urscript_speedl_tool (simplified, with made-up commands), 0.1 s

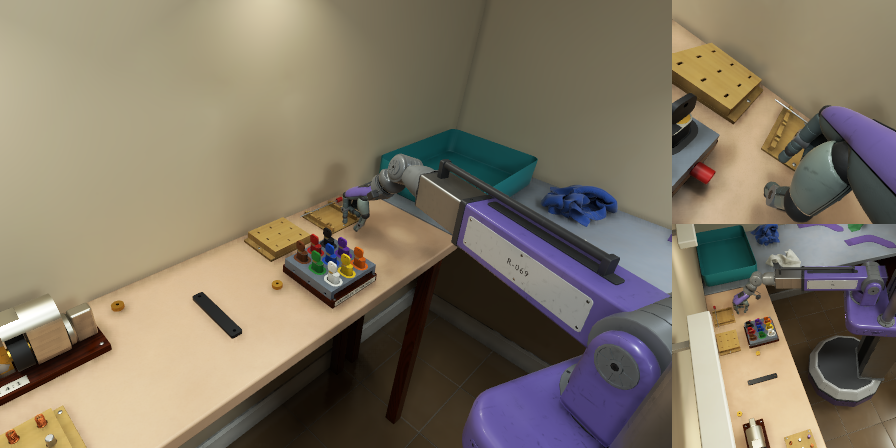R 91 628 998, -9 100 -4, -71 -4 70, 10, tips 15 27 122, 15 68 123, 6 36 87, -8 31 78, -18 32 70. Base. Camera 684, 4 54 84, 100 -8 0

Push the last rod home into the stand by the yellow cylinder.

speedl(in_tool([-0.171, 0.222, 0.007, 0.10, -0.07, -0.05]), a=5)
rq_move(227)
set_thumb([0.000, 0.000, 0.000])
set_index([0.000, 0.000, 0.000])
set_middle([0.000, 0.000, 0.000])
set_ring([0.000, 0.000, 0.000])
set_little([0.000, 0.000, 0.000])
set_base([0.000, 0.000, 0.00])
